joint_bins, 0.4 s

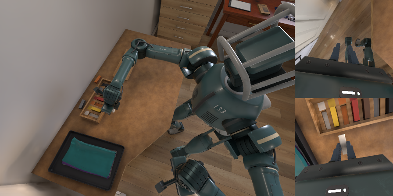R joints 93 34 -92 87 -102 91 -89, 553 -191 78, 19 -16 -97, -62 -79 1, 18. L joints 115 58 -94 121 -69 98 -126, 360 222 182, 0 0 -100, -18 -98 0, 24. Torso joints 289. Base. Camera 491 174 808, -20 -44 -88, -94 33 5

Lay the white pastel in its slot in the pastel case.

126 95 129 49 128 118 83 37 128 128 128 128 128 128 128 56 128 128 128 128
